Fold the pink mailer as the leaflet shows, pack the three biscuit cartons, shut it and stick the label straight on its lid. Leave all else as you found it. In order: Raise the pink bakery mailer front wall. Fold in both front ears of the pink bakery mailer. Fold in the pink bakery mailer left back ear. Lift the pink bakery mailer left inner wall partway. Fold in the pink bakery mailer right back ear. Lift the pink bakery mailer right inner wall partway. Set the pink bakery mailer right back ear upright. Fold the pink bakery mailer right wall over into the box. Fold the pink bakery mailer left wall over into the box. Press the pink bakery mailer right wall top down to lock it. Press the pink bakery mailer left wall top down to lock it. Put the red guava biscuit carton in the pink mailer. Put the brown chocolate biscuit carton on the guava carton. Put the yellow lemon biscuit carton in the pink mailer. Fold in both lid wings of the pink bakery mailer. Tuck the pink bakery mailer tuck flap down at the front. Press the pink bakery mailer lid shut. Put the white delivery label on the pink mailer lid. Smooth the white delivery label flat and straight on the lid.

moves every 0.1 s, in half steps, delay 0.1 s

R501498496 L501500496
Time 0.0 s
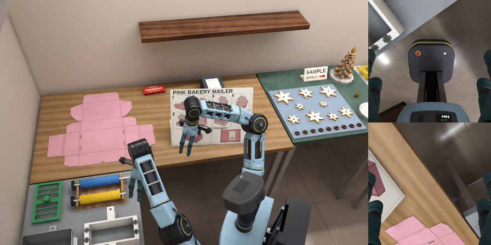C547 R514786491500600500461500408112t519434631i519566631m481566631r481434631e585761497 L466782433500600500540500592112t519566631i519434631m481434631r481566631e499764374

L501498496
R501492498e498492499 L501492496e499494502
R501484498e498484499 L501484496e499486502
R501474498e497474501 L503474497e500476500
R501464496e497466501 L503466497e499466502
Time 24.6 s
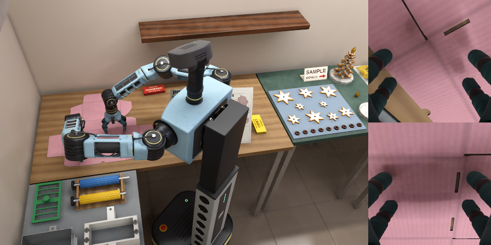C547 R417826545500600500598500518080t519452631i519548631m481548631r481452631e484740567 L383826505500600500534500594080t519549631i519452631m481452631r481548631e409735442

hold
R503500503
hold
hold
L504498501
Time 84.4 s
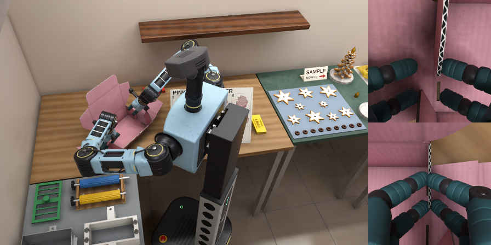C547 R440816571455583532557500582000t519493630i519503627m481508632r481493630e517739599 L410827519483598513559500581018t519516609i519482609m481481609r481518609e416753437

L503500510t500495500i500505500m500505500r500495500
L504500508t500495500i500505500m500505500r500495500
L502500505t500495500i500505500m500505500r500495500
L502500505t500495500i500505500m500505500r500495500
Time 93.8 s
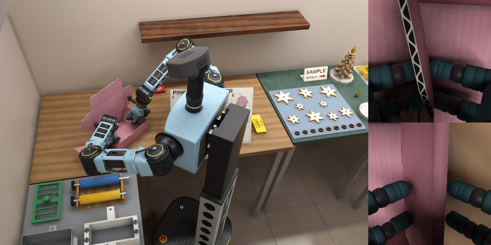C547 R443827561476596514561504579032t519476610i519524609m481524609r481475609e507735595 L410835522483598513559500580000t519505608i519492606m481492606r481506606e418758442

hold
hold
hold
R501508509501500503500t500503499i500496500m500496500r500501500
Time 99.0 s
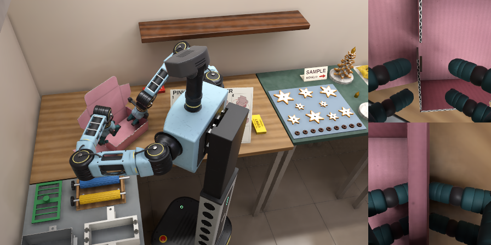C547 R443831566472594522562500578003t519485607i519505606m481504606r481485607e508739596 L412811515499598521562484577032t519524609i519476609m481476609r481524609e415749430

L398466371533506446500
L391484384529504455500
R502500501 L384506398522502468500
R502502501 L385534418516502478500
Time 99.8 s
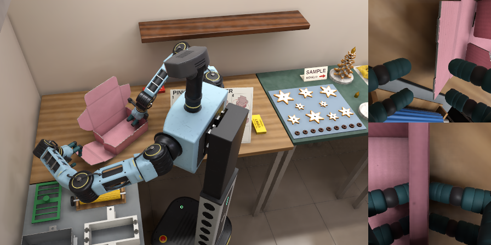C547 R443832566472594522562500578003t519486607i519505606m481504606r481484607e508739595 L380817485534583544551445566032t519524609i519476609m481475610r481524609e418756413

L493564502
hold
hold
hold
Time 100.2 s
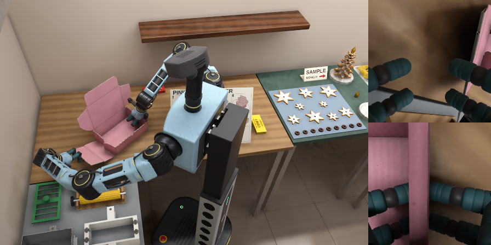C547 R443832566472594521562500578003t519486607i519505606m481504606r481485607e508739595 L379825486535582545551443565032t519524609i519476609m481475610r481524609e419759416

R503504499502500501500
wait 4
L502498501
hold
hold
L506510513504502495500
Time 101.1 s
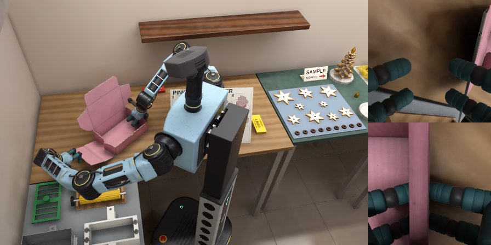C547 R443832566472594522562500579003t519486607i519505606m481504606r481485607e508740595 L379825486534583545551444565032t519524609i519476609m481475610r481524609e419759416

L510520525510504491500
L516514531513504488500
L520498533515502488500
L527478531515500488500
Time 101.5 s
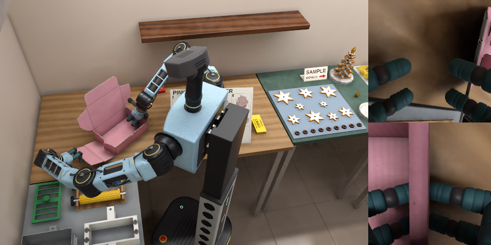C547 R443832566472594522562500579003t519486607i519505606m481504606r481485607e508739595 L380827489539579548549438561031t519523608i519476609m481475610r481524609e419762421

L535466538515500488500t500501502
L545464546513500488500
L555468554512500490500t500502502
L564480558510500491500
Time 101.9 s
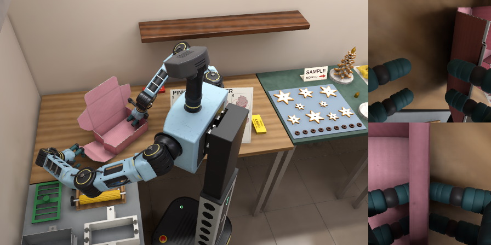C547 R443832566472594522562500578003t519486607i519505606m481504606r481485607e508740595 L384822495544571555544430556032t519524608i519476609m481475610r481524609e419762420

L570492558509502493500t500501502
L572498554
L568498548506500496500
Rt500510492r500506498 L567494539506500496500t500499499i500502499m500502499r500498499
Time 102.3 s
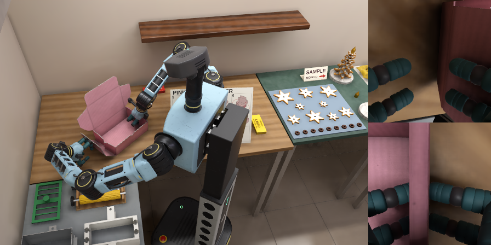C547 R443832566472594522562500578003t519486607i519505606m481504606r481485607e508740595 L394821503546567557542426553033t519525610i519476609m481475610r481524609e420764419

L567488533506500496500t500497498i500505498m500505498r500495498e501500485
L568484529t500495497i500509496m500508496r500491496
L567484527t500495497i500507497r500493497
L557482529497500501500t500503501i500496502m500497501r500504502
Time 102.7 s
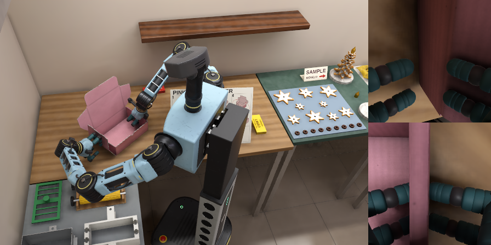C547 R443832566472594522562500579003t519486607i519505606m481504606r481484607e508740596 L405819510547565559541424551023t519521608i519481607m481481607r481519607e421764415

L547482530494500504500t500505502
L535486528493500506500t500506503
L526492522493500508500t500505502r500504501
L517496517
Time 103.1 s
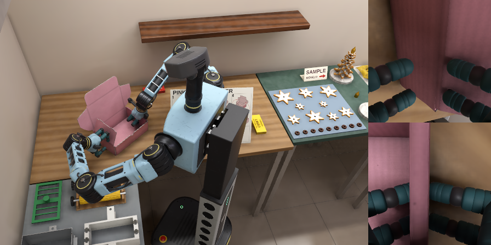C547 R443832566472594522562500579003t519486607i519505606m481504606r481484607e508740596 L412817514546568558542426553030t519523608i519477609m481477609r481522608e420763416

L511500510r500504502
L508502507497500501500
Lr500504502
L504502501
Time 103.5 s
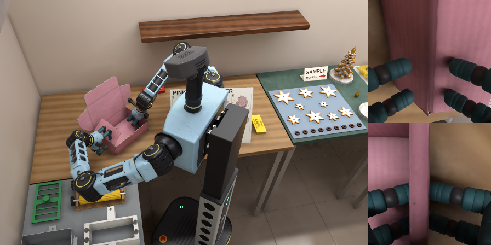C547 R443832566472594522562500579003t519486607i519505606m481504606r481484607e508740596 L413816516545569557543428554032t519525609i519476609m481476609r481523608e420762416

Lt500502502r500504502
hold
L503504503497502501500r500503502
L504508506
L506512507495502502500r500502502
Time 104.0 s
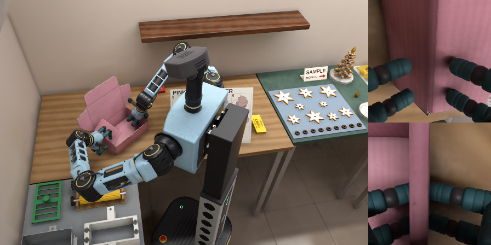C547 R443832566472594522562500579003t519486607i519505606m481504606r481484607e508740596 L413816516545569556543428554033t519525610i519476609m481476609r481525609e420762416

L506514507494502504500t500501501
L506516507490502509500
L504516506484500515500r500501501
L503518503475500521500
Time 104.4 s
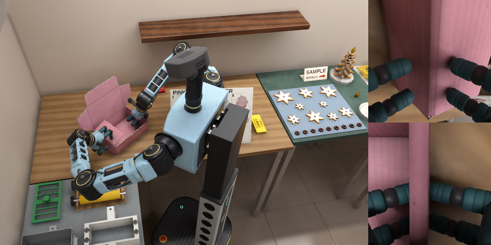C547 R443832566472594522562500579003t519486607i519505606m481504606r481484607e508740596 L414818516544572554545430556033t519525610i519476609m481476609r481526610e419762418

L502520501470500525500t500499500
L501520503467500533500r500499500
L499520508470498542500
L496522516472496554500t500499500
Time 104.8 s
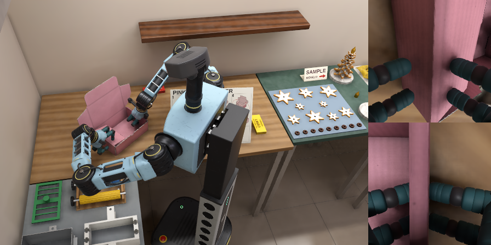C547 R443832566472594522562500579003t519486607i519505606m481504606r481484607e508740595 L414821517532585541554447566033t519525610i519476609m481476609r481526610e417757423

L492530521474494565500
L485530522476492572500t500499499
L484524522474488576500r500499500
L485516518478486566500
